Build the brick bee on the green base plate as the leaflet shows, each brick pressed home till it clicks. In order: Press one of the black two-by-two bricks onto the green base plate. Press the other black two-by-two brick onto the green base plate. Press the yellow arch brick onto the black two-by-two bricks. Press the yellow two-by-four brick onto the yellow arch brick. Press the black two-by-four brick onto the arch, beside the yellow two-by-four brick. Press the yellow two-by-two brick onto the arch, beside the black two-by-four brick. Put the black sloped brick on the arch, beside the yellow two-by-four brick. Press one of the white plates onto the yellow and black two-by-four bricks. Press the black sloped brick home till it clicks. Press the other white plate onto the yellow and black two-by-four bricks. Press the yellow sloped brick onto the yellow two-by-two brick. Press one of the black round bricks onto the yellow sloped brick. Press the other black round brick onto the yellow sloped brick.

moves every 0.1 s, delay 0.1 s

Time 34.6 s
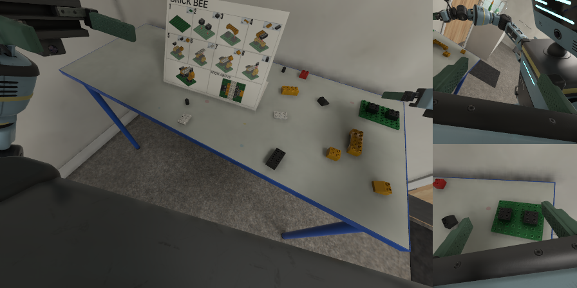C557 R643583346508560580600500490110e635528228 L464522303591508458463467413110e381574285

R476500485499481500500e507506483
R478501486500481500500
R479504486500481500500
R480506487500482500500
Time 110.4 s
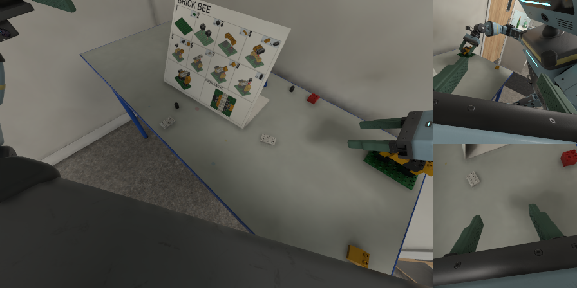C557 R584583312447569550569500573073e639542213 L441519309592508461461499408110e379574283

R443502501502499503500
R444502502502499503500
R444503504502498502500e490504535
R444503506502498502500e488504538
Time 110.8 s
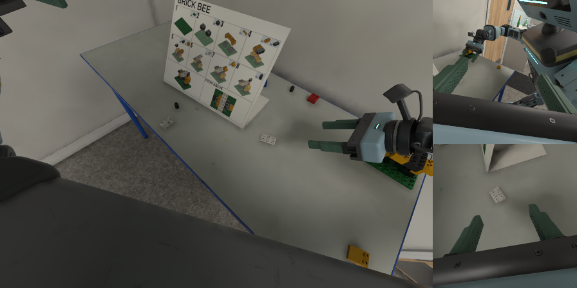C557 R559584312444566551568500574073e636544225 L440519309592508461461500408110e379574283

R444502507502499502500
R445503508501500502500
R445502510501499502500
R446502512502499502500e470515543
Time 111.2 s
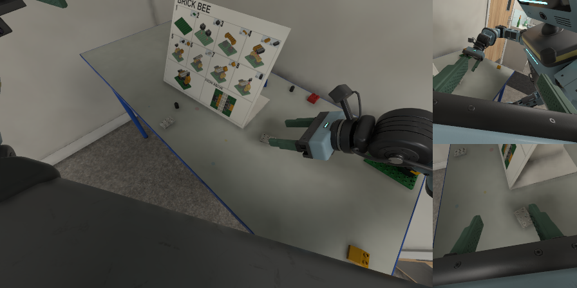C557 R535586315442563551566500575073e628549243 L440519309592508461461500408110e379574283

R446502513e469513541
R446503514501500502500e464514540
R446503516501499502500e461514537
R447503518502499501500e458513534
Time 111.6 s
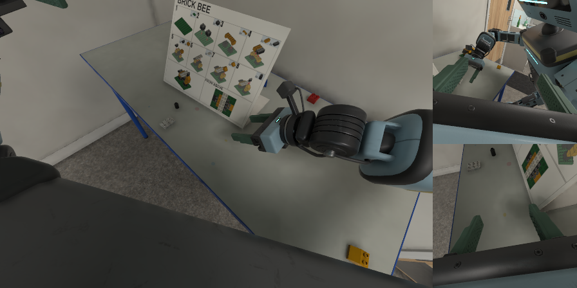C557 R512587321440560552565501576073e612555261 L440519309592508461461500408110e379574283

R448503519e457511531
R449503519501500501500e455509528
R449502520501500501500e453507525
R449503521501499501500e452505522
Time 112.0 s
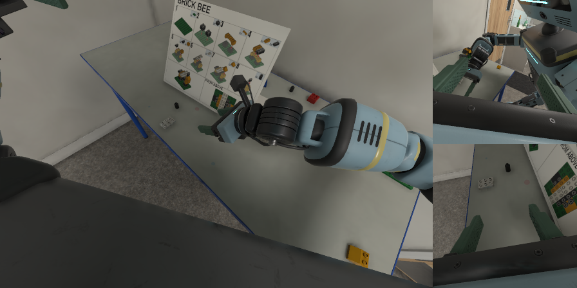C557 R489588329438559552565500576073e592559273 L440519309592508461461500408110e379574283

R449503521501499501500e450504519
R449503521501500501500e449502515
R451505521501500501500e449502511
R455509519501499501500e452503507
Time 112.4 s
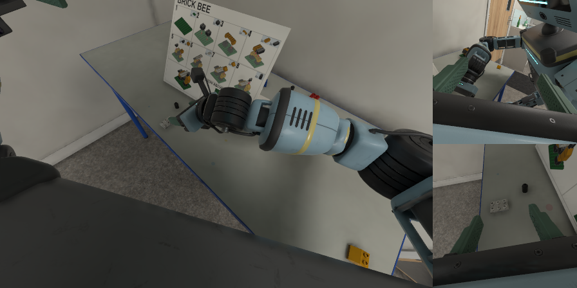C557 R467589338437557552564500577073e570560280 L440519309592508461461500408110e379574283

R465514515501500501500e461505503
R479517510
R491514505 L500500500
R498508502
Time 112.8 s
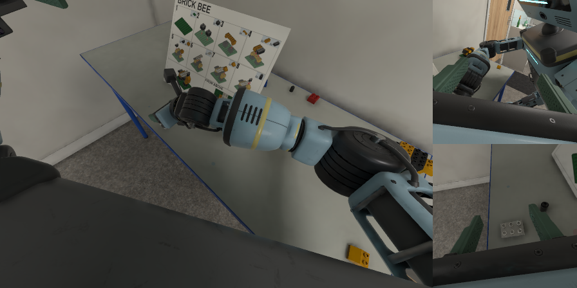C557 R454595344436556553564500577073e558562281 L440519309592508461461500408110e379574283

hold
hold
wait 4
R501501500
hold
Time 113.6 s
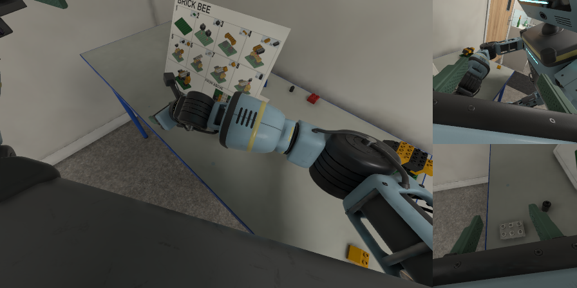C557 R454596344436556553564500577073e558562281 L440519309592508461461500408110e379574283

hold
hold
R500512501
R501524501501502500500
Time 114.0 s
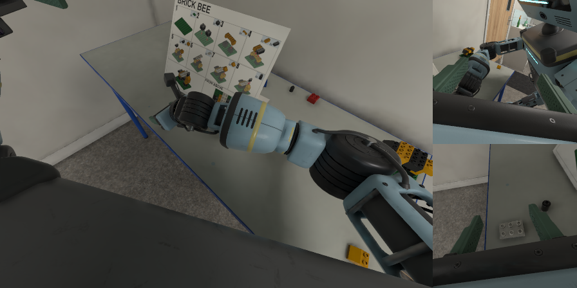C557 R454598344436556553564500577073e558563280 L440519309592508461461500408110e379574283

R501527501
R500521500500501500500
R501512500
R500504500
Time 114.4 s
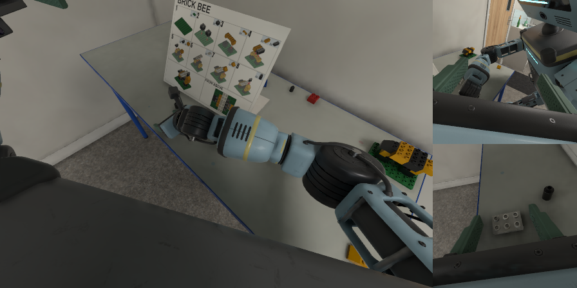C557 R454607344438556554565500576073e556569278 L440519309592508461461500408110e379574283

hold
hold
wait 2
R500500500500500500460
R500500500500500500460
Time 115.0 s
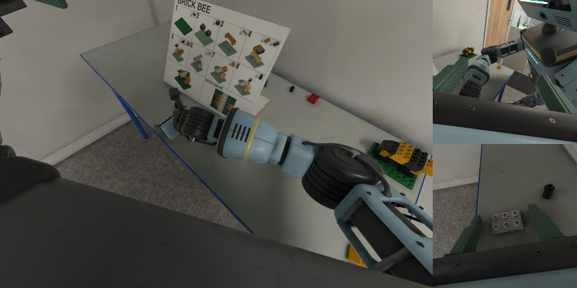C557 R454607345438556554566500576072e556569278 L440519309592508461461500408110e379574283

R500500500500500500460
R500500500500500500460
R500500500500500500490
R500500500500500500490
R500500500500500500490
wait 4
R500487500
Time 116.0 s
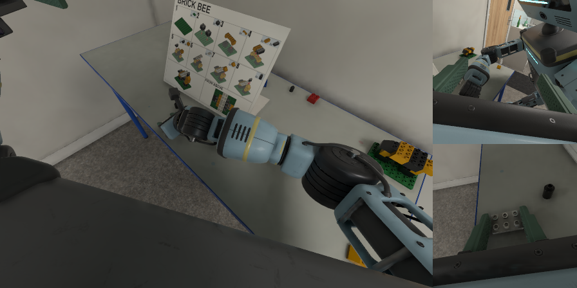C557 R454607345438556554566500576046e556569278 L440519309592508461461500408110e379574283

R501473499e506485506
R506463497e513480507
R514461494e521480506
R528469487500499500500e536485502
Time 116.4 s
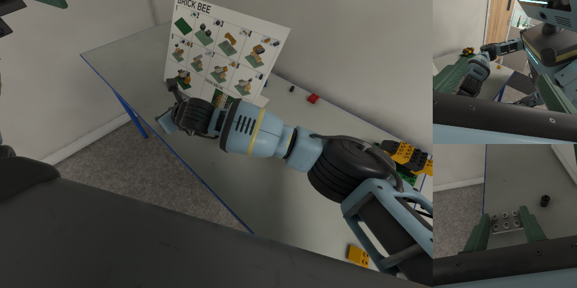C557 R455598344438556555566500576046e559564280 L440519309592508461461500408110e379574283

R539480480500498501500e547492496
R545488477500497501500
R547491477
R548494480499498500500
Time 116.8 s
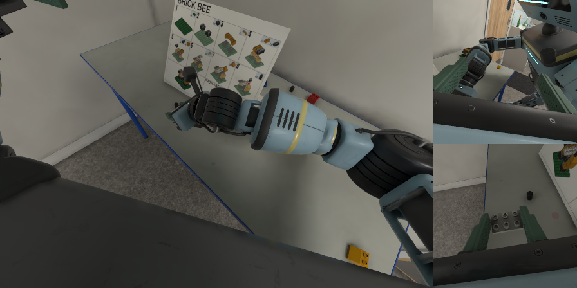C557 R473587335436555553564500577046e582560277 L440519309592508461461500408110e379575283

R550496484499498500500e550491481
R552499489500498500500e548488479
R552502493500498500500
R552504497500498500500
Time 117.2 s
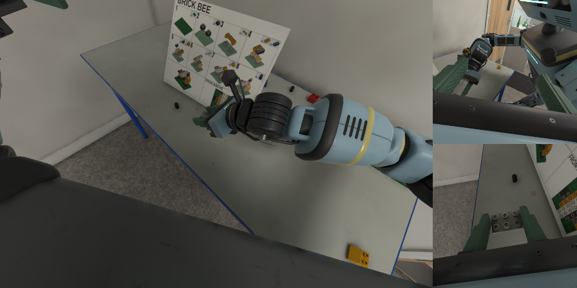C557 R494585329435555551562500579046e603556268 L440519309592508461461500408110e379574283

R553505501500498500500
R553507504e533485474
R552508506500499499500
R552509508
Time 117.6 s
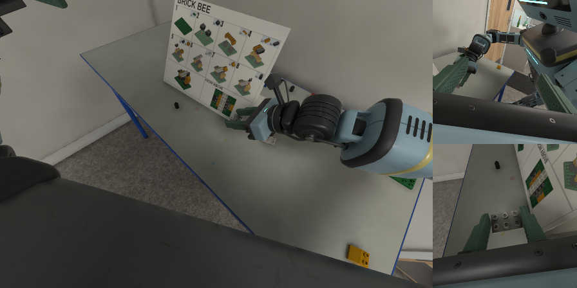C557 R517588330433555550560500580046e617551256 L440519309592508461461500408110e379574283

R551510509499499500500
R548510510
R544510510500499500500
R535509509
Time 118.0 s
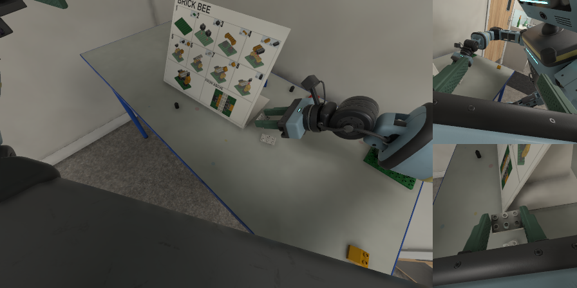C557 R538592333433556549559500581046e625551247 L440519309592508461461500408110e379575283

R526507506
R514503504
hold
R499500500
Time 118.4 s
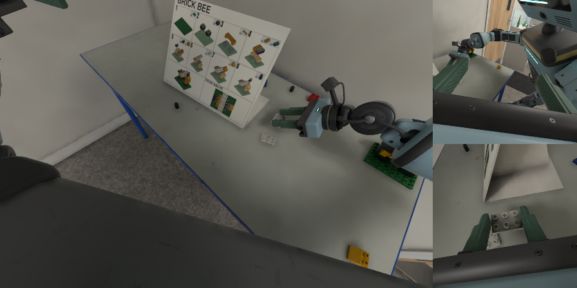C557 R547594336433556549559500581046e626553245 L440519309592508461461500408110e379574283

hold
hold
hold
B499499495
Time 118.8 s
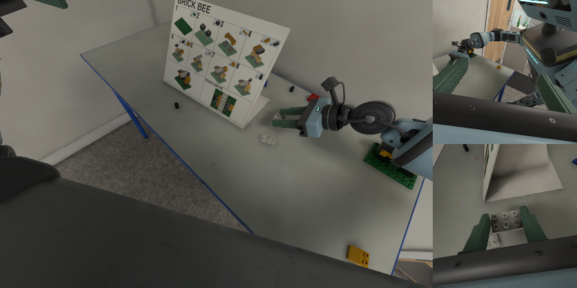C557 R547594336433556549559500581046e626553245 L440519309592508461461500408110e379574283

B495494482
B489488465
B484483449
B481480440
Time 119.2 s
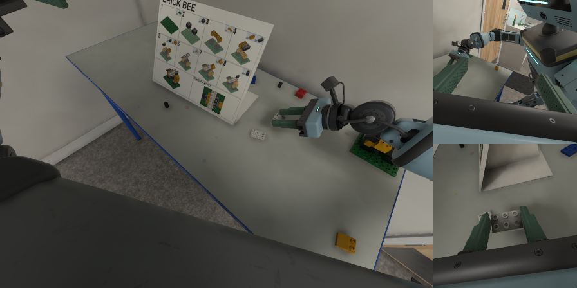C557 R547594336433556549559500581046e626553245 L440519309592508461461500408110e379574283

B481479439
R499500500500499500500 B484482446
B488487459
B493493477
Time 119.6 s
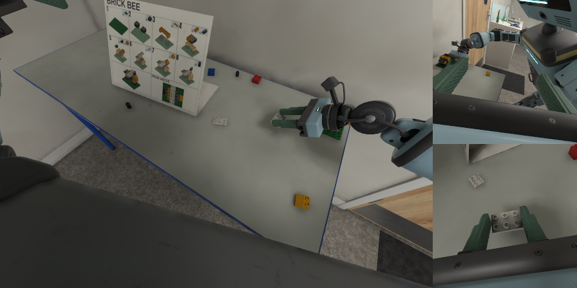C557 R547594336432555548558500581046e625554245 L440519309592508461461500408110e378575283

hold
hold
hold
hold
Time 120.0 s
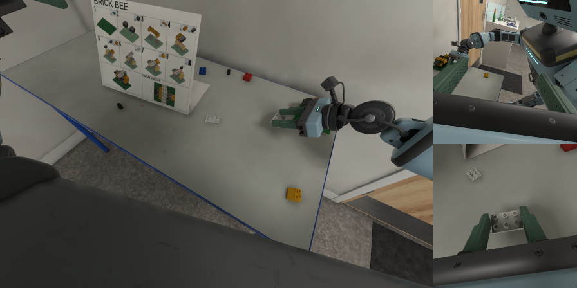C557 R547594336432556548558500581046e626553245 L440519309592508461461500408110e379574283

hold
L500500500
hold
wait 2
R511496501500499500500
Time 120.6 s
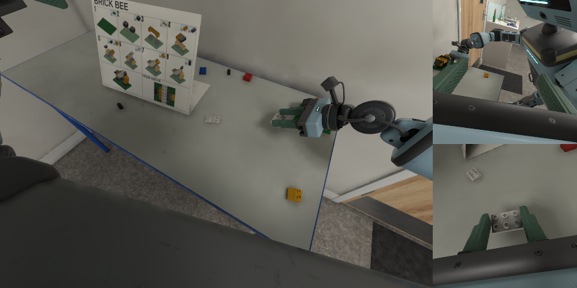C557 R547594336432556548558500581046e626553245 L440519309592508461461500408110e379574283

R523492502
R534489504500498500500
R540488504500498500500
R544486505500497500500
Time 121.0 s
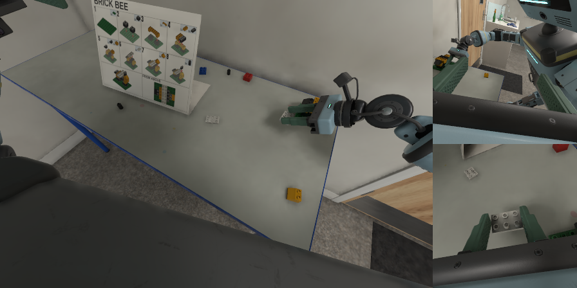C557 R558590337431556547556500583046e628554241 L440519309592508461461500408110e379574283

R545486505500497500500
R546485505500497500500
R545487505499497500500
R543490505
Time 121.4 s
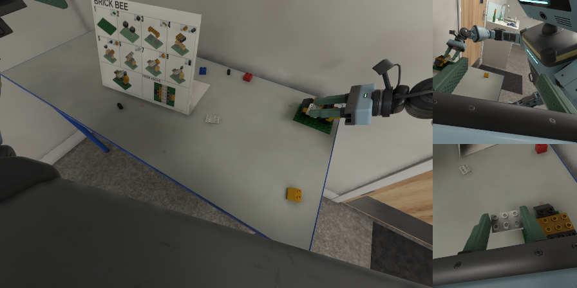C557 R577584339429556544553500585046e629553239 L440519309592508461461500408110e379574283

R537496504500498500500
R525505502
R513512502
R505510501
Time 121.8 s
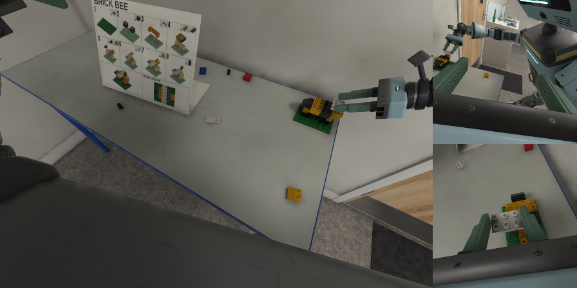C557 R591584341428555542550500586046e628553241 L440519309592508461461500408110e379574283

hold
hold
hold
R494502504
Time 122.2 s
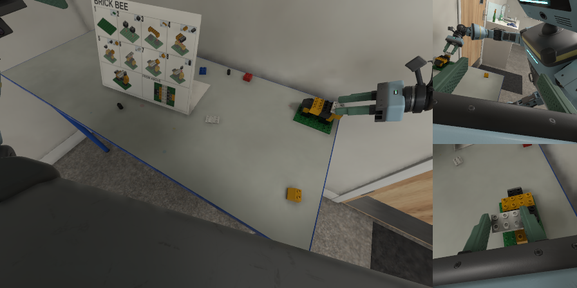C557 R592586341428556542550500586046e628554241 L440519309592508461461500408110e379574283

R487504508500499500500e495498509
R484505509
R485504509
R490506506
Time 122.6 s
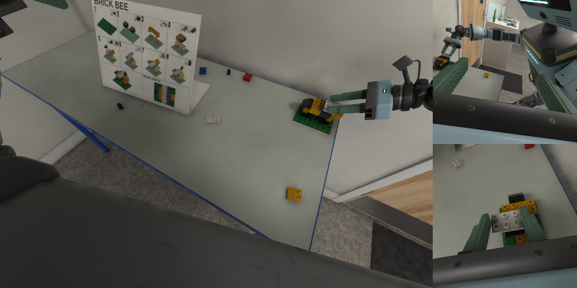C557 R586588344428556541550500587046e626554244 L440519309592508461461500408110e379575283

R494506503
R498504501
hold
hold
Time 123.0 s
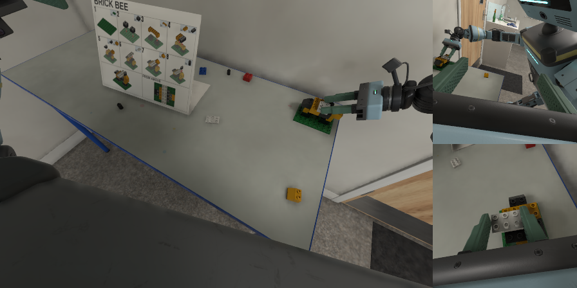C557 R584589345428556541550500587046e625555245 L440519309592508461461500408110e379575283

R500501500
R500503500
R500504500
R500503500
hold
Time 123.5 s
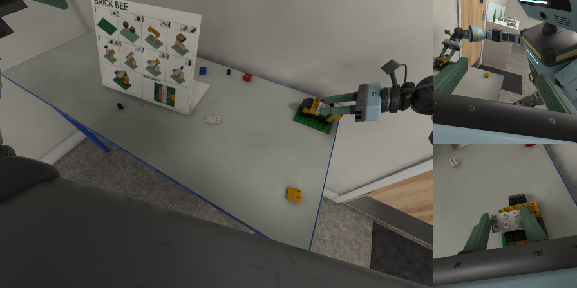C557 R584590345428556541550500587046e625555245 L440519309592508461461500408110e379575283

R500501501
R501502501499501500500
R501502500
R501506499499500499500
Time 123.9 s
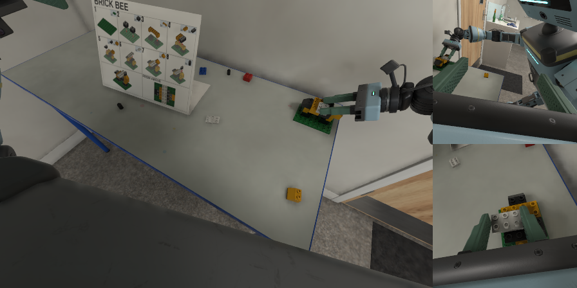C557 R584591345428556542550500586046e625555246 L440519309592508461461500408110e379575283

R501510499
R501513499498500499500
R501514499497501498500
R501513499
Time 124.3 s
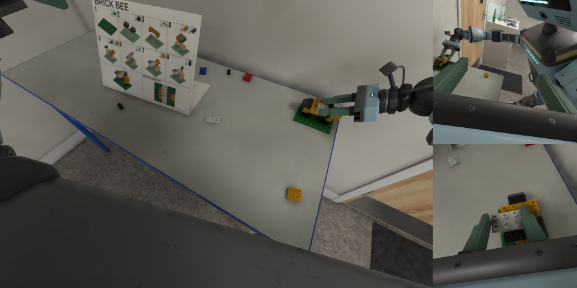C557 R585592346428556542550500586046e625556246 L440519309592508461461500408110e379575283

R501512499
R501507500498500500500
R500502500499500500500
R500501500
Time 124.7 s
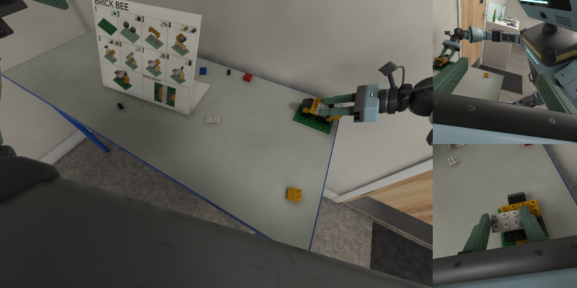C557 R584591345428556542550500586046e625556245 L440519309592508461461500408110e379575283

hold
R500501500500500500500
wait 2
R500501500500500500513
hold
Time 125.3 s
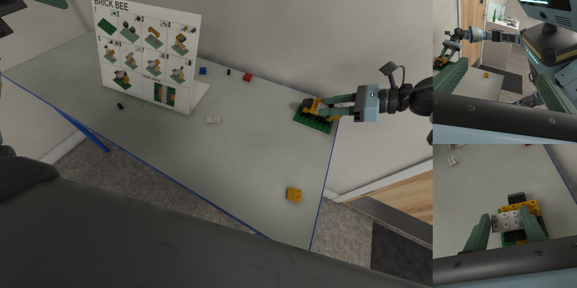C557 R584591345428556542550500586047e625556245 L440519309592508461461500408110e379575283

hold
hold
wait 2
R500498500
R500489500
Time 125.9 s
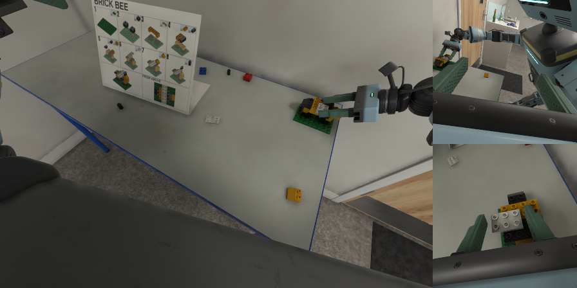C557 R584592345428556542550500586059e625556245 L440519309592508461461500408110e379575283

R501479501
R502477508
R502483514499499499500
R501496515
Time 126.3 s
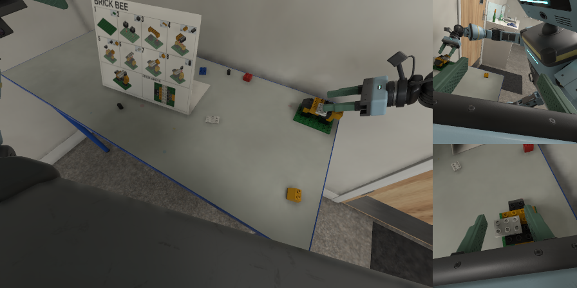C557 R585584348428556542550500586059e624552249 L440519309592508461461500408110e379575283

R501508511499500499500
R501509506
hold
hold
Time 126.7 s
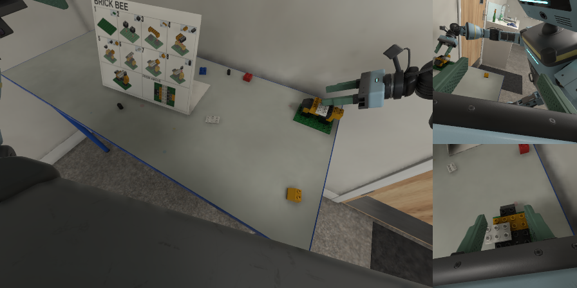C557 R585585351429557541550500587059e621552252 L440519309592508461461500408110e379575283

hold
R491502506500500500460
R483505511501500500460
R483510510501500500460
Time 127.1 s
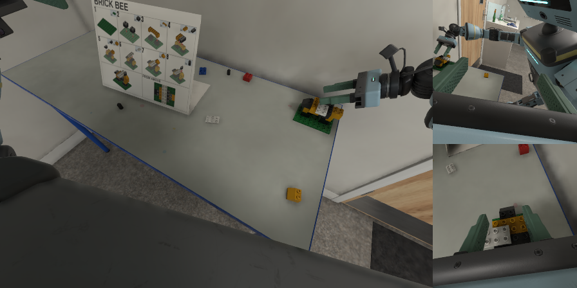C557 R582586354429557541550500587040e619553254 L440519309592508461461500408110e379575283

R491513505500501500460
R497510502
R499504501
hold
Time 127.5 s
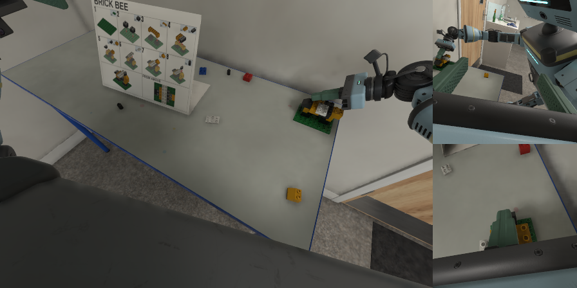C557 R579590355429557542551500586000e617555255 L440519309592508461461500408110e379575283

hold
R500501500
R500503500
R500507499500500499500
R500509499499500499500
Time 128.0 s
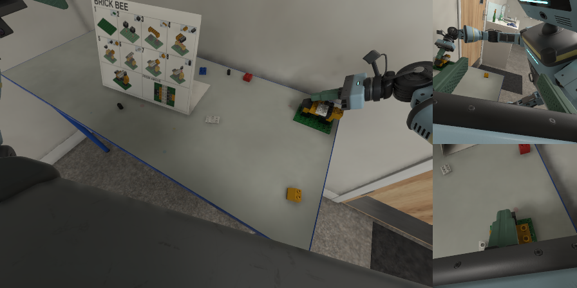C557 R579591355429557542551500586000e617556255 L440519309592508461461500408110e379575283

R501509499499499499500
R500511499
R500511499498500498500
hold
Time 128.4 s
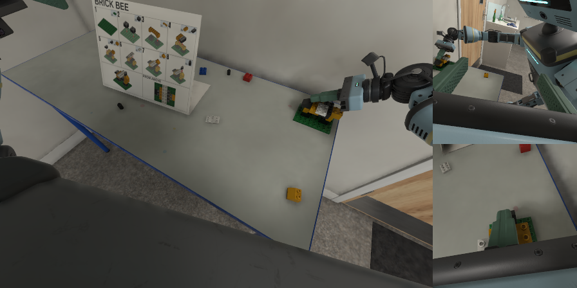C557 R579592356429557542550499587000e617556256 L440519309592508461461500408110e379575283

hold
R500510499
R500505500499500500500
R500500500500500501500
R500499500
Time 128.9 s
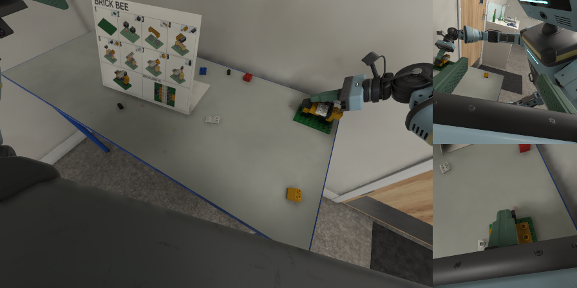C557 R579591355429557542551500586000e617556255 L440519309592508461461500408110e379575283

hold
hold
hold
R500500500500500500540
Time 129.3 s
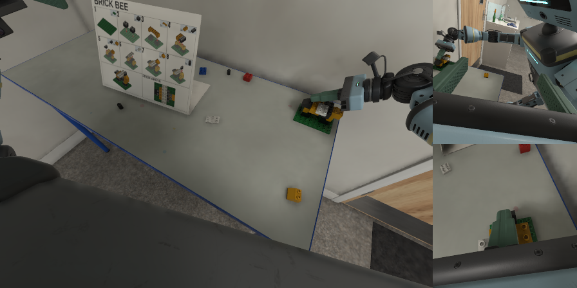C557 R579591355429557542551500586000e617556255 L440519309592508461461500408110e379575283

R500500500500500500540
R500500500500500500540
R500500500500500500540
R500500500500500500531
